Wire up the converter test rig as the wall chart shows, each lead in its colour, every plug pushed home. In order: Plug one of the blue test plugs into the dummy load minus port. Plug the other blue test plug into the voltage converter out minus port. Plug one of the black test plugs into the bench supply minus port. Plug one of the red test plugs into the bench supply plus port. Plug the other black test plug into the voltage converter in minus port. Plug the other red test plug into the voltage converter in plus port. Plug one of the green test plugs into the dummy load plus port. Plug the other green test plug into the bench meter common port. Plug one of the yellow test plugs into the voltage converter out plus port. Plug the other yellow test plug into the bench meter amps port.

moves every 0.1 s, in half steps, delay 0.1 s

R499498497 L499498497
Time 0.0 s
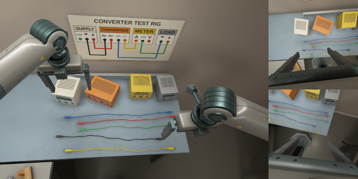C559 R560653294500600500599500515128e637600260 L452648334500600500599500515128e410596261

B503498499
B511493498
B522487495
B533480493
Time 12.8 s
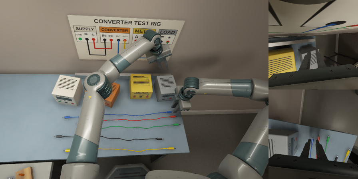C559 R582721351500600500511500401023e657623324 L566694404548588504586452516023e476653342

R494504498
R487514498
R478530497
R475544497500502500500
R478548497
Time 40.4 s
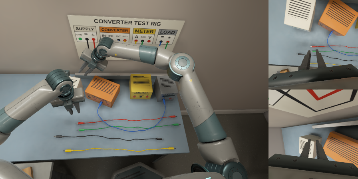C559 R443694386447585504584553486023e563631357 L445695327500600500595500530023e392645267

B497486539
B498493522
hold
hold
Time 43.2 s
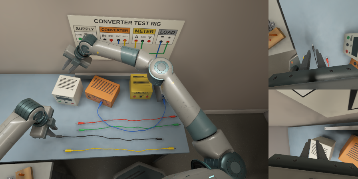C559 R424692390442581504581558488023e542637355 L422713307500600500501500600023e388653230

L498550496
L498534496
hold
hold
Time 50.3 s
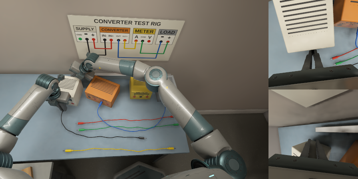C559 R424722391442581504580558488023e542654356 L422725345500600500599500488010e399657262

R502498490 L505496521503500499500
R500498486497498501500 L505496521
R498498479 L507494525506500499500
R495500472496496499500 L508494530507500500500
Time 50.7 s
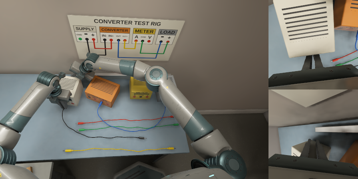C559 R424722391442581504580558488023e542653356 L422725348500600500599500488010e401657265

R493500464493494500500 L508492530510500500500
R492500463 L509492528
hold
hold
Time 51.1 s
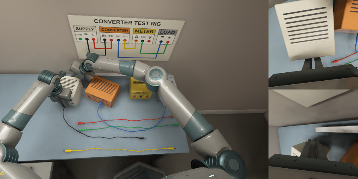C559 R424722391442581504581558489024e542654356 L423725350500600500599500488010e402657267

R491502460 L508492523
R491502457 L509490526510500500500
hold
hold
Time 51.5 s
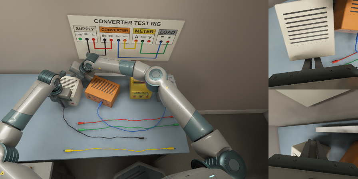C559 R424722390442581504581558489023e542653356 L423725350500600500599500488010e402657267

hold
R498500479492498502500 L505494511507500500500
R503498499496502502500 L503496499503500499500
R505498503 L502496497502500501500
hold
L502496494
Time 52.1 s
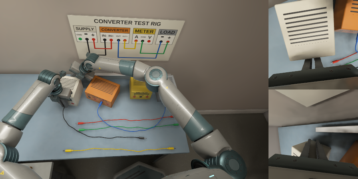C559 R424722391442581505580558489023e542654356 L423725350500600500599500488010e402657267

hold
hold
R502494497500500500500
L502496497
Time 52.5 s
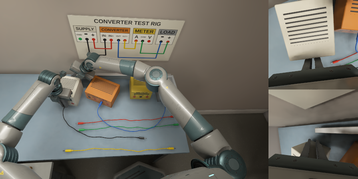C559 R424722391441581504580558488023e542654356 L423725350500600500599500488010e402657267

hold
R504496498
hold
L502496497498500499513
hold
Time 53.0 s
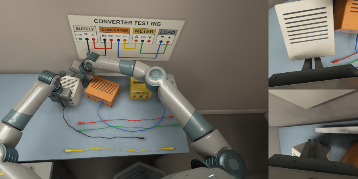C559 R424722391442581504580558488023e542654356 L423725350500600500599500488010e402657267

hold
L502498497
hold
hold
R504488498 L504486498
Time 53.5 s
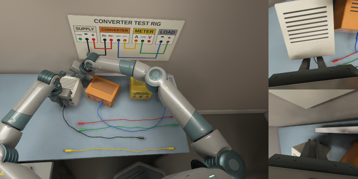C559 R424722391442581504580558488023e542654356 L423725350500600500599500488023e402657267

R504470498 L505466496
R504444498 L507436493
R504416498 L511408491e502454501
R505398496499500497500 L512402489502496501500e502450501
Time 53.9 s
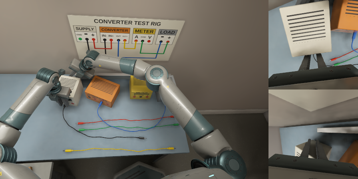C559 R424717391442581504580558488023e542652356 L423719349500600500599500488023e402655267

R508386496500500490500 L512418489500488500500e503456502
R519396494499498484500 L510444490500476500500e503470502
R536414491499498484500 L508458491500466500500
R550438488497500486500 L511464491500458500500
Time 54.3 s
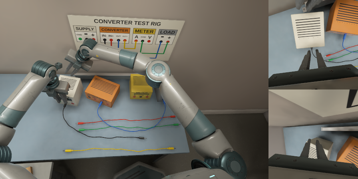C559 R425699391446584503584554488023e540641354 L425706348500600500600500497023e402647266

R557462488498500489500 L514466490500454500500
R546478490 L516468487500452500500
L517472483500452500500
L518474481500454500500
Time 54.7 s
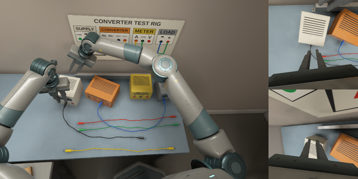C559 R433693389451587502587549487023e545634356 L427700346500600500597500523023e401644265

R504500498 L521476480500454500500
L522478479498454499500
L526482477498452499500
L527486475498452499500
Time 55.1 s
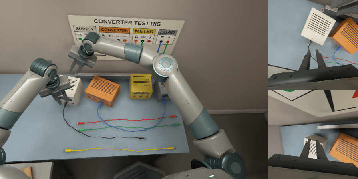C559 R434693389452587502587548488023e546633356 L430697343500600500587500549023e401642264

L527490475500454500500e497490493
L525494474500454500500
L528496473500454500500
L528498473500452500500
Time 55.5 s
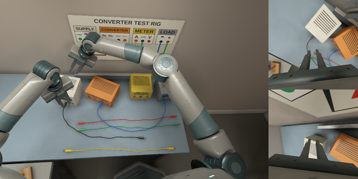C559 R434693389452587502587548488023e546633356 L434695339500600500570500571023e400640262

L528500473500452500500
L527502475500452500500
L527504475498454499500
L524508475498454499500
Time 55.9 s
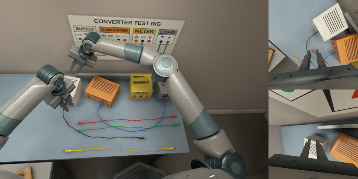C559 R434693389452587502587548488023e546633357 L438696334500600501547500588023e399640260

L523512477498454499500
L523518477500454500500e498502496
L522520479500452500500
L520522482500454500500
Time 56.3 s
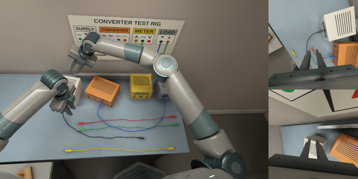C559 R434693389452587502587548488023e546633356 L442699331500600500521500598023e398641258

L517524485500454500500
L514530487500460500500
L512534489500468500500
L511550491500480500500
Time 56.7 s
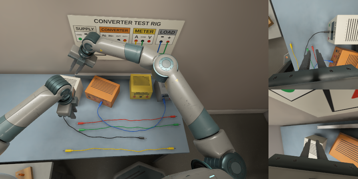C559 R434693389452587502587548488023e546633356 L444703328500600500495500600023e398642257

L511576491
L508588491
L507580493
L505554496500500500500
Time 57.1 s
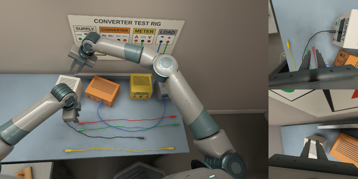C559 R434693389452587502587548488023e546633356 L445716327500600500489500599023e397648257

L504528498e501514503
Le502502504
hold
hold
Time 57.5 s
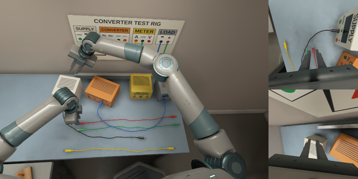C559 R434693389452587502587548488023e546633357 L446721326500600500489500599023e397651257

L503496499
hold
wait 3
L507508500
L512522501
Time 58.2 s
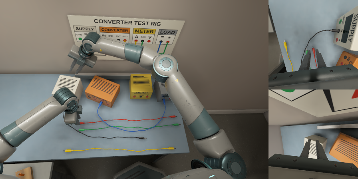C559 R434693389452587502587548488023e546633356 L446721326500600500489500599023e397651257

L516540501
L513550502
L510548500
L506538499
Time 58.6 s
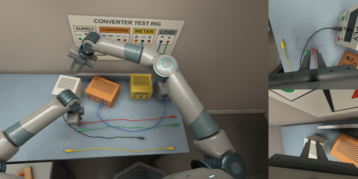C559 R434693389452587502587548488023e546633356 L448727327500600500489500599023e397654259

L506522499
hold
hold
hold
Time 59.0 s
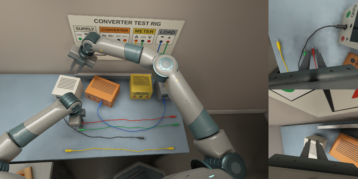C559 R434693389452587502587548488023e546633356 L448732327500600500489500599023e398657259

L501498498500500500477
hold
hold
hold
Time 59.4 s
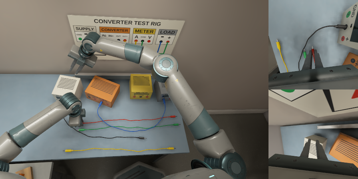C559 R434693389452587502587548488023e546633356 L448732327500600500489500599010e397657259

L503498499
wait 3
L498482499500504500500
L494468498500508500500
L491454499500520500500
L490450498500532500500
L488446499500542500500e499468497
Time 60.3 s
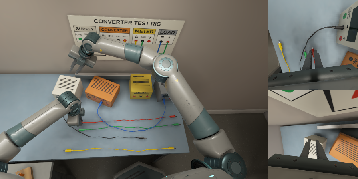C559 R434693389452587502587548488023e546633356 L447728327500600500493500600010e397655258

L487446498499546502500
L488446499499546502500
L488446499500546500500
L484446499500546500500
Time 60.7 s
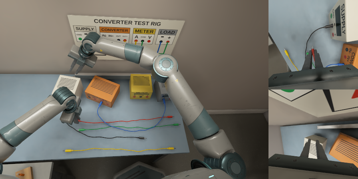C559 R434693389452587502587548488023e546634356 L445720327500600500519500598010e397650257

L480450498500548500500
L473454496500548500500
L468460497500548500500
L462468495500546500500
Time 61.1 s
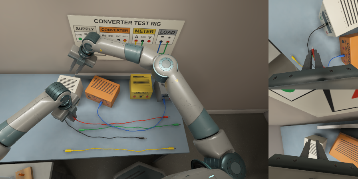C559 R434693389452587502587548488023e546634356 L441711327500600500546500589010e396647255

L456476496500546500500
L452482496502546501500
L451488497501548503500e492494480
L449494496501548503500
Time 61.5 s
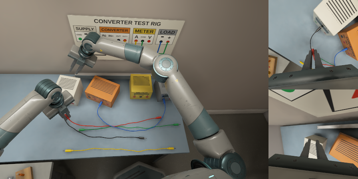C559 R434693389452587502587548488023e546634356 L434707326501600500568500573010e394646251

L452496499499546502500
L461498507500542500500
L475498515500538500500
L499498526502540501500
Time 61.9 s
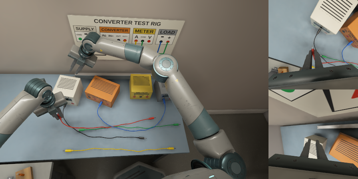C559 R434693389452587502587548488023e546633356 L425706326500600500586500552010e393645248

L520500534501542503500
L533506537501546503500
R504500501 L534514536500546500500
R504514508 L527526531500548500500
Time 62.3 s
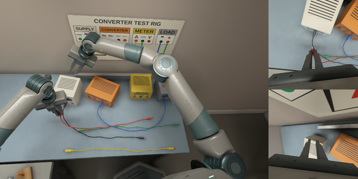C559 R434693389452587502587548488023e546633356 L426707331500600500596501529010e395646253

R504534512 L521534526501546498500
R503570509 L516540523500544500500
R503600502 L511540520500540500500e510520521
R505618496 L509544518502528501500e510522521
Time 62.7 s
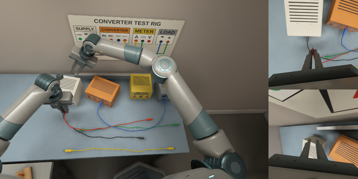C559 R434698391452587502587548488023e546637357 L430712336500600500600500502010e397649258

R503616495500500500500 L509548518502518501500e509520518
R501592491 L509550518
R501566488 L506544516
R502532490 L505528511
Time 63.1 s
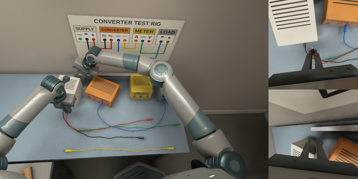C559 R434718391452588502587548488023e545648358 L431721340500600500599500488010e399653261

hold
hold
hold
hold
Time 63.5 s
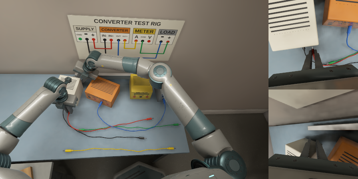C559 R434722389452588502587548488023e546650358 L431725341500600500599500488010e399655262

hold
hold
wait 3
R505498496 L503496509
R506498495 L504496519
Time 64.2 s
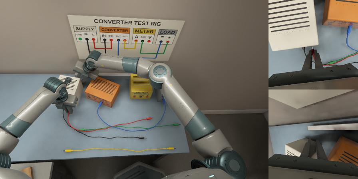C559 R434722389452588502587548488023e546650358 L431725341500600500599500488010e399655262

L506496526
R503498495 L506498523500500500500
R502498494 L505498521
R500496493 L504498519
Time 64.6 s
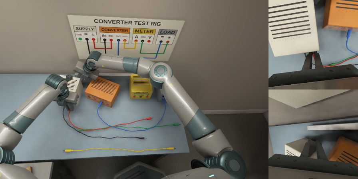C559 R434722389452588502587548488023e546649359 L432724345500600500599500488010e401655265

R499498487497498501500 L505496521503500499500
R498498482 L507494525506500499500
R495500475494496501500 L508492530510500500500
R493502468 L507492532510500500500
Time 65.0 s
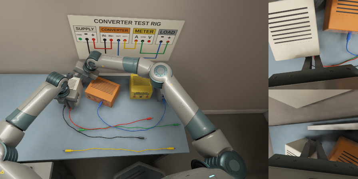C559 R434722389452588502587548488023e546649359 L432725348500600500599499488010e403655268

R492502465493496500500 L508492530
L506490526510500500500
hold
hold
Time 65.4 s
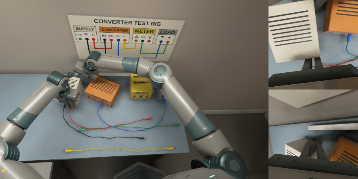C559 R434722389452588503587548489023e546649359 L432725349500600500599500488010e403655269

R492502463 L507490525
L507490525513500499500
R491502460
hold
hold
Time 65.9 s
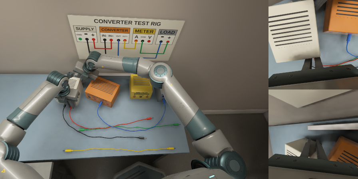C559 R434722389452588504587548489023e546649359 L432725349500600500599500488010e403655269

hold
R497500483492498502500 L505492511507500500500
R502498501494500501500 L503496499502500501500
R504498505496500502500 L502496497500500500500
hold
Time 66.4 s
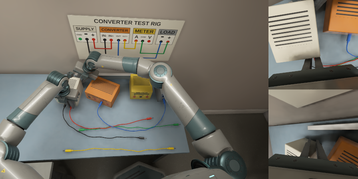C559 R434722389453588503587548489024e546649358 L432725349500600500599500488010e403655269

R507498505 L501496496
hold
hold
hold
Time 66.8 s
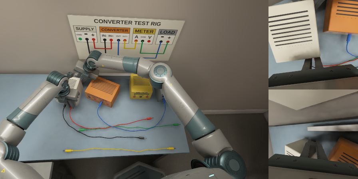C559 R434722390452588502587548488023e546650359 L432725349500600500599500488010e403655269

R504496498 L502496497500500500513
hold
hold
hold
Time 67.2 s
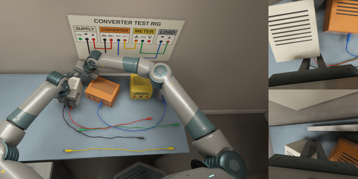C559 R434722390452588502587548488023e546650359 L432724349501600500599499488023e403655269

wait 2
R504494498 L504494498
R507480500500502500500e495486497 L508478496499502502500
R513460502501504498500e501470498 L517454493500508500500
R525432505501508496500 L532426488500520500500
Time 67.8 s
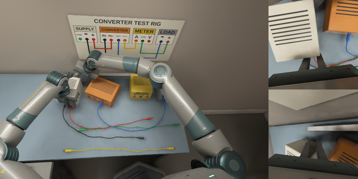C559 R434722390452588502587548488023e546649359 L432724349500600500599500488023e403655268

R536410508499512494500 L547406481500530500500
R550400513498514492500 L562398477500538500500e510444510
R563400517498516492500 L575400472500540500500e512446511
R580412521497518491500 L589414467500542500500
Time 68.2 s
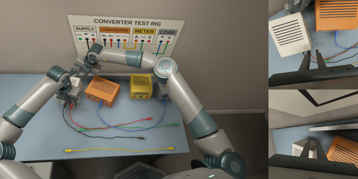C559 R439709392455589505587545482023e550639360 L439710346500600500596500473023e403648269

R595426524497518491500 L602430461500542500500
R604448529497516491500 L612450458500544500500
R604464529497516493500 L617466457497542501500
R588480524497512493500 L618480456497542501500
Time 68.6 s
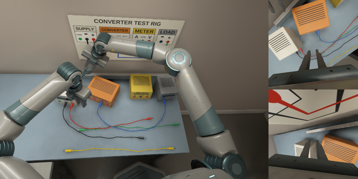C559 R453696396460591508587540473023e561627362 L455697340500600501587500450023e406640271

R565490516498510496500 L621490455498542499500
R537496506 L621496452498542499500e536490542
R517498500499502497500 L621498452499542497500
R506498499 L621498452500542500500
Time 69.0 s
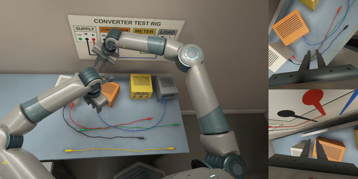C559 R466693400463592510586538467023e571624365 L475695333500600500571500430023e412638278

L621498452498542499500
L621498452500542500500
L622498453499542497500
L621502452499542497500
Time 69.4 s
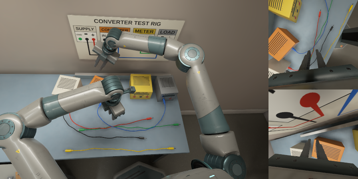C559 R466693400464593509587537467023e571624364 L496695325499600500552500414023e421636288

L620504454498542499500
L617516454500542500500
L614532455500542500500
L603556460500542500500
